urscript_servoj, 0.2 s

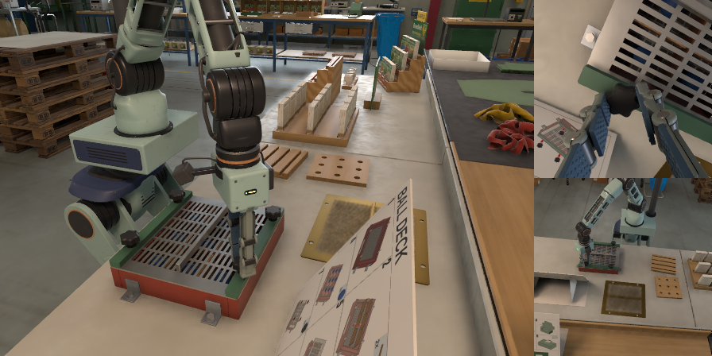R joints 26 36 -17 99 14 47 89, 433 -313 91, 1 0 -100, -67 74 0, 31. Torso joints 339. Base. Camera 629 -768 500, -28 84 -46, 95 32 0
servoj([0.4456, 0.6274, -0.2919, 1.7324, 0.2438, 0.8121, 1.5532])
rq_move(198)
set_torso([0.339])
set_base([0.000, 0.000, 0.0000])

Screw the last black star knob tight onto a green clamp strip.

servoj([0.3706, 0.6479, -0.3953, 1.7313, 0.3224, 0.8281, 1.8895])
rq_move(255)
